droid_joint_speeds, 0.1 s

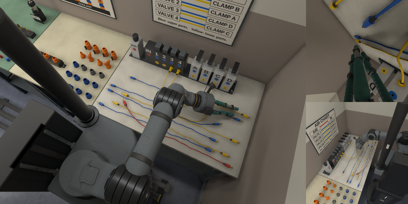R joints -9 -83 88 66 103 -72 82, 458 539 59, 86 32 -40, -37 -14 -92, 27. Torso joints 873. Base. Camera 304 59 979, -22 35 -91, 90 43 -5

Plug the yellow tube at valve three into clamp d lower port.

[-0.16, 0.20, 0.15, -0.17, 0.03, 0.03, -0.06, 0.79, 0.001, 0.000, 0.000, 0.00]
